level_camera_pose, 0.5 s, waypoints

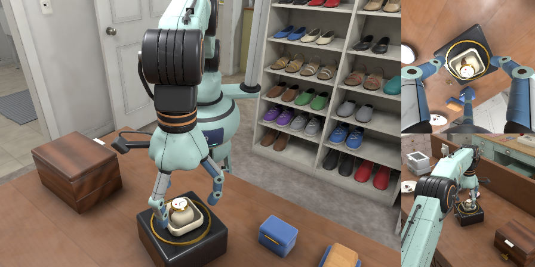R -34 359 385, 0 100 -1, 46 1 89, 93, tips 0 -55 147, 47 27 146, -47 27 147. Camera 1401, 0 51 86, 100 0 0
R491590346500600499546501589093t500500500i500500500m500500500

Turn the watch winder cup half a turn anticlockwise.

R492570353500600499546500589107t500494500i506504500m494503500
